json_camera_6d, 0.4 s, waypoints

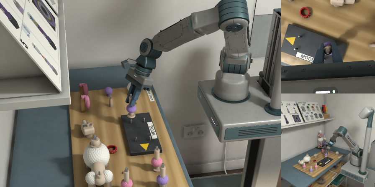R -39 31 1666, -35 90 27, -57 -43 70, 17. Camera 1037, 0 -85 -53
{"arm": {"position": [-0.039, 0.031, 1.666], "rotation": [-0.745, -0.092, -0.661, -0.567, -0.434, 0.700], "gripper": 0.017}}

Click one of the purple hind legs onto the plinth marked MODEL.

{"arm": {"position": [-0.039, 0.054, 1.680], "rotation": [-0.745, -0.092, -0.661, -0.567, -0.434, 0.700], "gripper": 0.000}}
